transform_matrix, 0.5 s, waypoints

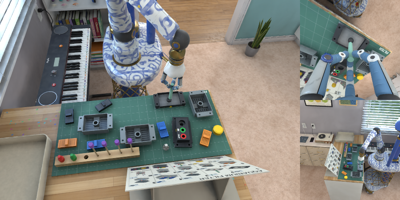R 354 196 138, 1 -1 -100, -1 100 -1, 10, tips 0 -12 146, 12 7 146, -12 7 146. Base. Camera 959 6 873, -59 9 -81, 12 99 2
matrix: -1.000 -0.007 0.012 0.354 -0.007 1.000 -0.009 0.196 -0.011 -0.009 -1.000 0.138; gripper: 0.010; thumb: 0.000 -0.012 0.146; index: 0.012 0.007 0.146; middle: -0.012 0.007 0.146
base: 0.000 0.000 0.000

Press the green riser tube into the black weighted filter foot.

matrix: -1.000 0.001 0.007 0.350 0.001 1.000 -0.001 0.193 -0.007 -0.001 -1.000 0.123; gripper: 0.000; thumb: 0.000 -0.001 0.141; index: -0.002 0.001 0.138; middle: 0.000 0.000 0.139
